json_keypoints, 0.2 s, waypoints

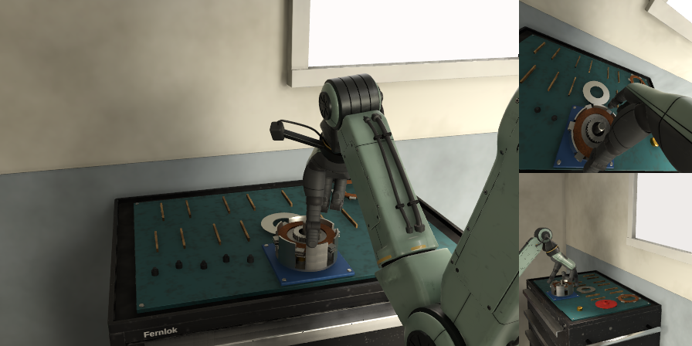R 547 -8 69, -8 17 -98, 88 -46 -15, 82, tips 19 -13 147, 19 124 148, 8 52 89, -13 49 80. Base. Camera -142 362 476, 87 -34 -37, -37 -93 0
{"arm": {"points": [556.7, -28.2, 187.3, 501.9, 15.3, 77.2, 591.4, -31.6, 61.6], "thumb": [19.4, -13.2, 147.1], "index": [19.5, 124.1, 148.3], "middle": [8.3, 52.0, 89.1], "ring": [-13.2, 48.5, 79.7]}, "base": [0.0, 0.0, 0.000]}

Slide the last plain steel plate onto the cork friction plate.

{"arm": {"points": [569.1, -28.9, 197.6, 517.6, 12.7, 86.9, 600.4, -30.4, 72.5], "thumb": [19.4, -7.7, 149.1], "index": [19.5, 116.1, 150.3], "middle": [8.3, 52.0, 89.2], "ring": [-13.2, 48.6, 78.4]}}
